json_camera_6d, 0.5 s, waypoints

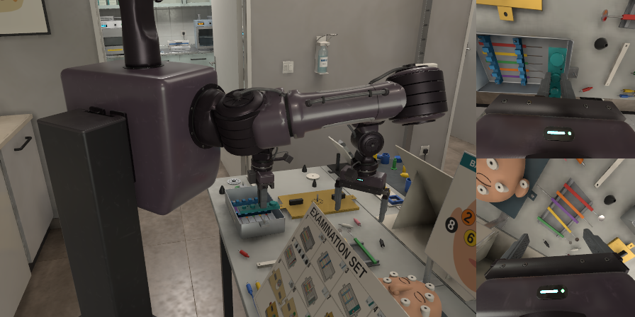R 335 146 1063, 3 92 38, -84 -19 51, 110. L 78 142 1245, 2 93 37, 20 36 -91, 19. Base. Camera 709, -3 -93 -38
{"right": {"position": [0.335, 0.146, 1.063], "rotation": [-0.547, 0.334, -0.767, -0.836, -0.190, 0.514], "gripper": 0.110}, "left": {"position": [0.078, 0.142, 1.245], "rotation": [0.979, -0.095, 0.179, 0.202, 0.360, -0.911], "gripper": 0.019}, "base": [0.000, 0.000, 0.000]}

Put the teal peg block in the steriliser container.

{"right": {"position": [0.335, 0.146, 1.063], "rotation": [-0.547, 0.334, -0.767, -0.837, -0.191, 0.514], "gripper": 0.110}, "left": {"position": [0.084, 0.171, 1.255], "rotation": [0.977, -0.103, 0.185, 0.210, 0.354, -0.911], "gripper": 0.000}, "base": [0.000, 0.000, 0.000]}
